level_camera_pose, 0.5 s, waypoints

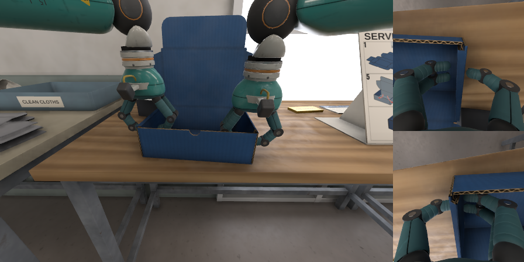R 114 179 290, 0 100 6, -99 0 11, 11, tips 0 -13 127, 12 15 131, -12 15 131. L -110 163 325, 2 100 3, -99 1 12, 26, tips 0 22 129, 12 -21 130, -12 -21 130. Base. Head -1 26. Camera 199, 0 44 90, 100 0 0
R528545323500600506401500511011t500500500i500500500m500500500 L473541331502600503401501512026t500500500i500500500m500500500 B500500500 E500500

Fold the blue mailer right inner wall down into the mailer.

R528545323500600506401499511000t500510496i500488493m500489494 L474529332508600499401509512040t500506500i500493500m500494500
